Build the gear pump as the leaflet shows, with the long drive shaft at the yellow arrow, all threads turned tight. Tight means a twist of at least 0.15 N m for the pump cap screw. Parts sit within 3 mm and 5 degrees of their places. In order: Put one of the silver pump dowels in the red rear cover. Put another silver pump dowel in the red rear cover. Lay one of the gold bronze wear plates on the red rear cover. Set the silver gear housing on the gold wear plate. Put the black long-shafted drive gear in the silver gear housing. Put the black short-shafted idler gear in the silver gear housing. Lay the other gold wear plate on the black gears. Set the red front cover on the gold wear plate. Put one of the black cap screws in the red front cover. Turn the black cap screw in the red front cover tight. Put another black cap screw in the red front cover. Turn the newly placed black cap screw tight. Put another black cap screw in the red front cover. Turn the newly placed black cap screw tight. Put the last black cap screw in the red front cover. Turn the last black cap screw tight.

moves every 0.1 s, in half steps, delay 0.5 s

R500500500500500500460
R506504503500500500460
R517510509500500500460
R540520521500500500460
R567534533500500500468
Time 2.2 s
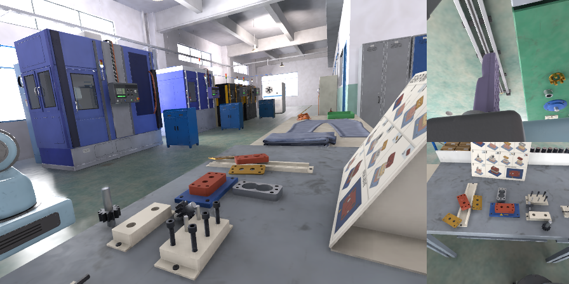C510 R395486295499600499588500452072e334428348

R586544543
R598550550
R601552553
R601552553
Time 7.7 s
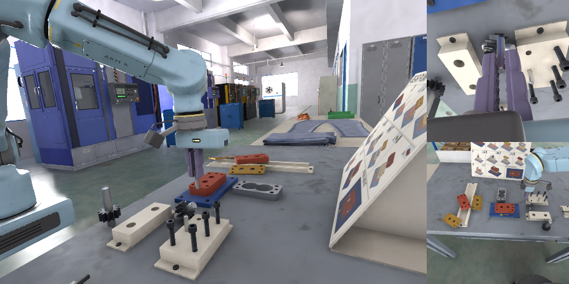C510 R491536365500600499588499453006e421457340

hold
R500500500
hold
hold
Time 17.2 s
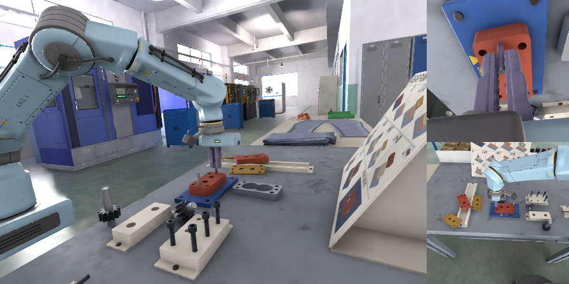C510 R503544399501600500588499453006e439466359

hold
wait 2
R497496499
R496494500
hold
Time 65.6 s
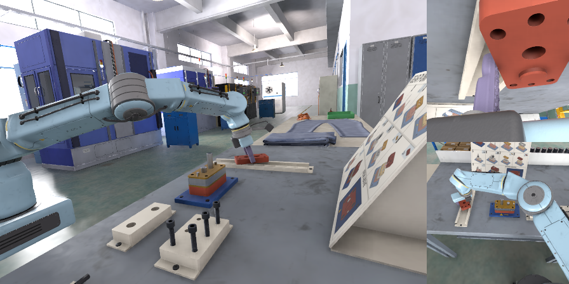C510 R537551432530596500498500600058e455493388

R462414462502568499500
R455416457502580499500
R446428450502586499500
R438440443502590499500
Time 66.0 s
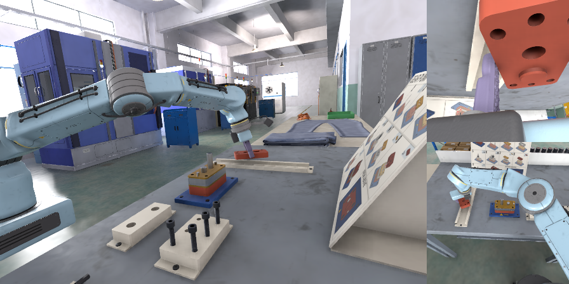C510 R535543431529596496511501599058e453487388

R432464437500588500500
R427480433500586500500
R423490429499586498500
R421494430501586497500
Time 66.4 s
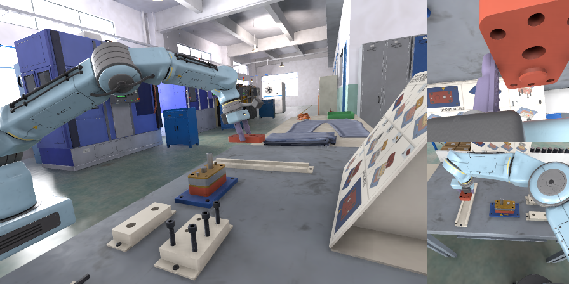C510 R525527421522596481563500577058e447472385

R423502433502584499500
R428508438500580500500
R443514452497566499500
R458520466499552498500
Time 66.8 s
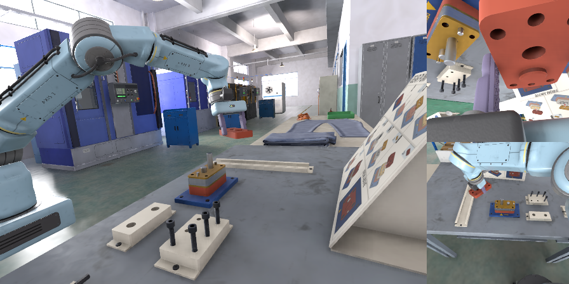C510 R509522407506596471597500522058e440462377

R478520482500530500500
R491514492500512500500
hold
hold
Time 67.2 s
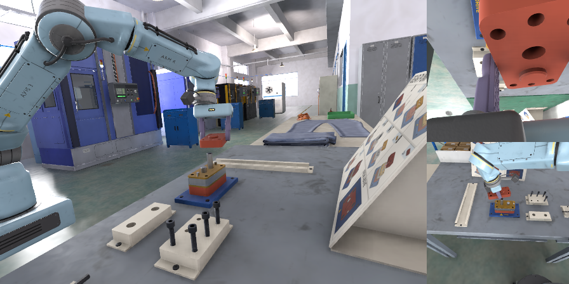C510 R494524394490596473594500465058e434457365

hold
hold
R500498500498500497500
R501500502
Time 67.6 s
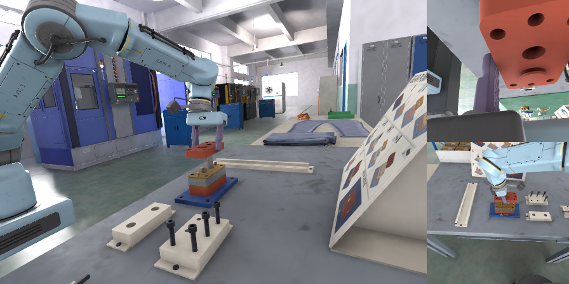C510 R491528392486596475588501452058e434458362

R501504502
R500510500
R500518500
R500524500
R500526500
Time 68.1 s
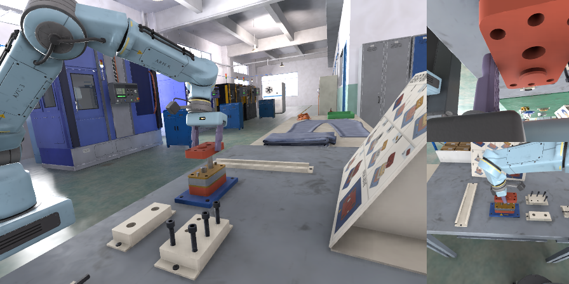C510 R491529392487596475588499452058e434458362

R500520500
R500514500
R500510500
R500510500
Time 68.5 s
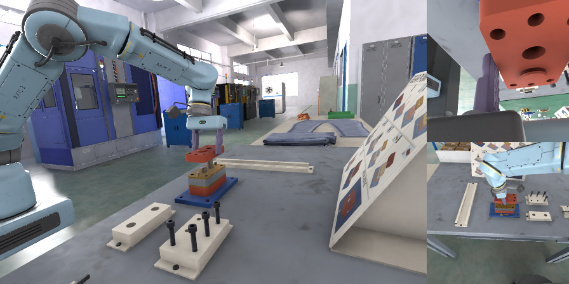C510 R491532392487596475588499452058e435460361

R500510500
R500506500
R500502500
hold
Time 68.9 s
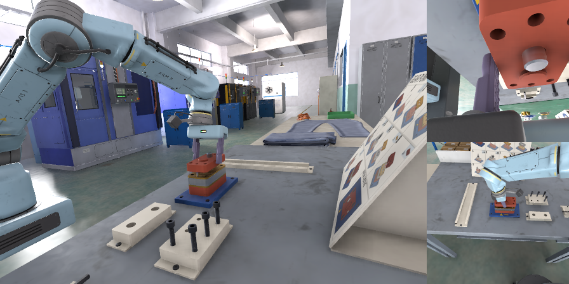C510 R491538392487596474588499452058e437462360

hold
R500504500500500500510
R500504500500500500508
hold
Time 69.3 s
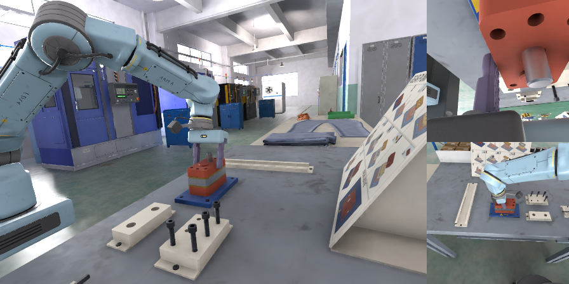C510 R491540392487596474588499452058e437464360

hold
R498500501
R497498502
R497496502
hold
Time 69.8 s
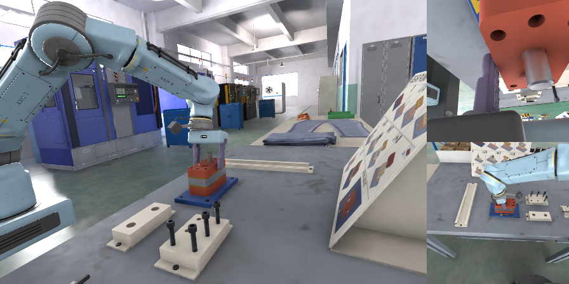C510 R491540392487596474588499452066e438464360

hold
hold
R501496502
R501490502
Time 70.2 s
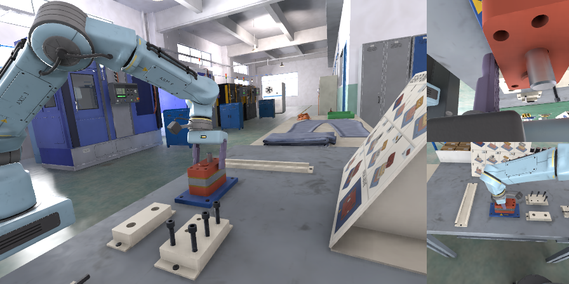C510 R491540392487596474588499452066e437463360

R503476505
R505464502500498500460
R510464481504492500460
R513468454508486498460
R515482418512478498464
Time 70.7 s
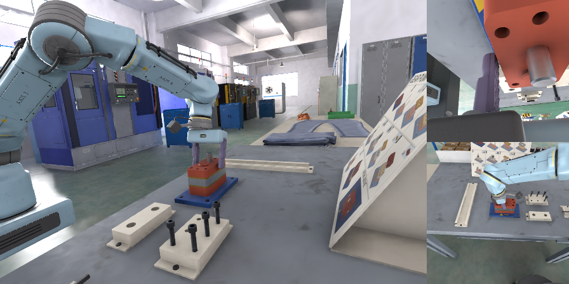C510 R491538392487596474588499452066e437463360

R517496392516472496500
R517506376519470496500
R516506374519468496500
R517508373518466495500
